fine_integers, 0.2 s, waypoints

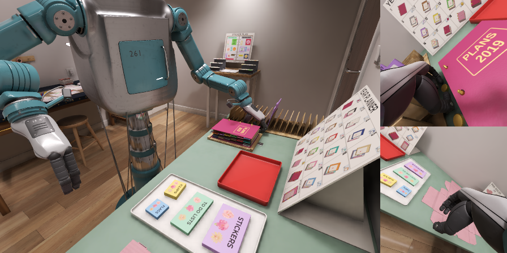R 396 -404 163, 0 0 -100, 100 0 0, 33, tips 15 23 124, 21 71 125, 4 71 125. L 454 337 -2, 0 0 -100, -98 -20 0, 16, tips 17 -26 107, 17 -68 108, 6 -44 74. Base. Camera 794 -447 427, -63 64 -44, 72 69 -2
39585,-40392,16297,22207,22220,-7,3332,1518,2274,12442,2082,7072,12547,437,7141,12547,45427,33703,-159,-24315,19867,62,1554,1746,-2557,10662,1704,-6850,10769,619,-4373,7389,0,0,0

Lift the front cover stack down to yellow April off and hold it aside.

39795,-37152,15748,23492,21728,41,3338,1544,2231,12433,2079,7094,12550,440,7162,12554,45427,33703,2191,-24315,19867,62,1559,1735,-2548,10592,1695,-6848,10762,619,-4387,7415,-1,1,0
